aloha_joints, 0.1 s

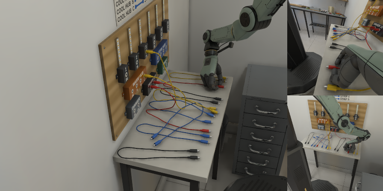R joints 24 27 37 20 -101 -114, 425 -103 -2, -40 -7 -91, -10 99 -3, 7, tips 22 38 129, 24 75 130, 8 52 90, -14 48 79. Torso joints 762. Base. Camera -223 1051 780, 61 -59 -53, -72 -69 -6
[0.419, 0.476, 0.650, 0.355, -1.763, -1.988, 0.06, 0.022, 0.038, 0.129, 0.024, 0.075, 0.130, 0.008, 0.052, 0.090, -0.014, 0.048, 0.079, 0.762, 0.000, 0.000, 0.000]

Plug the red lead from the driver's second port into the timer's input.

[0.419, 0.482, 0.631, 0.353, -1.750, -1.993, 0.00, 0.023, 0.045, 0.126, 0.025, 0.068, 0.127, 0.008, 0.052, 0.087, -0.014, 0.048, 0.076, 0.762, 0.000, 0.000, 0.000]
